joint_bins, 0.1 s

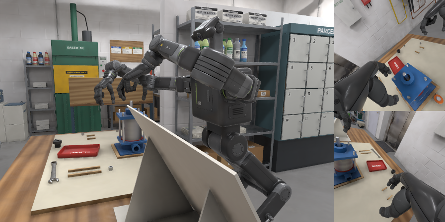R joints 91 65 -68 95 104 -71 1, 506 -279 189, -12 22 -97, 84 54 2, 60, tips 15 5 124, 23 81 125, 6 79 126, -10 41 66, -22 39 60. L joints 109 37 -75 117 79 -85 68, 438 52 246, -2 -11 -99, -96 27 -1, 62, tips 15 -8 124, 23 -86 126, 7 -85 125, -10 -40 66, -22 -39 59. Torso joints 245. Base. Camera 647 971 343, -35 -92 -16, -93 36 1

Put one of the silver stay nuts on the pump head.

123 123 127 118 124 133 115 105 128 131 128 128 125 128 128 126 128 128 128 128 128 128 128 120 146 135 129 139 136 107 165 128 128 128 128 128 128 128 128 128 128 128 128 128 128 128 128 128 128 128
